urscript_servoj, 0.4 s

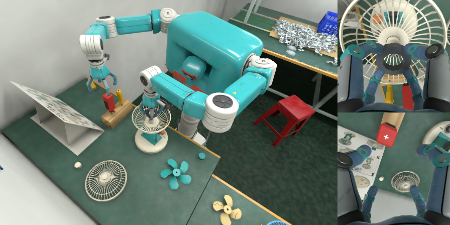R joints 74 47 -53 91 85 -104 -25, 496 -204 319, 1 0 -100, 14 99 0, 89, tips 0 -51 123, 52 0 123, 0 51 123, -51 0 123. L joints 91 27 -80 99 93 -83 -38, 386 13 254, -1 0 -100, 60 80 0, 46, tips 0 29 122, 30 0 122, 0 -30 122, -30 0 122. Torso joints 550. Base. Camera 711 416 901, -47 -42 -78, -74 67 8
servoj([1.2972, 0.8134, -0.9190, 1.5903, 1.4835, -1.8209, -0.4343]) # right
rq_move(75) # right
set_thumb([0.000, -0.051, 0.123]) # right
set_index([0.052, 0.000, 0.123]) # right
set_middle([0.000, 0.051, 0.123]) # right
set_ring([-0.051, 0.000, 0.123]) # right
servoj([1.5921, 0.4761, -1.4001, 1.7288, 1.6244, -1.4415, -0.6611]) # left
rq_move(162) # left
set_thumb([0.000, 0.029, 0.122]) # left
set_index([0.030, 0.000, 0.122]) # left
set_middle([0.000, -0.030, 0.122]) # left
set_ring([-0.030, 0.000, 0.122]) # left
set_torso([0.550])
set_base([0.000, 0.000, 0.0000])

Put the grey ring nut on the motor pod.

servoj([1.2991, 0.8131, -0.9186, 1.5892, 1.4849, -1.8227, -0.4344]) # right
rq_move(73) # right
set_thumb([0.000, -0.052, 0.123]) # right
set_middle([0.000, 0.052, 0.123]) # right
set_ring([-0.052, 0.000, 0.123]) # right
servoj([1.5910, 0.4724, -1.4126, 1.7310, 1.6144, -1.4275, -0.6479]) # left
rq_move(193) # left
set_thumb([0.000, 0.007, 0.112]) # left
set_index([-0.002, 0.000, 0.106]) # left
set_middle([0.000, 0.003, 0.105]) # left
set_ring([0.003, 0.000, 0.106]) # left
set_torso([0.548])
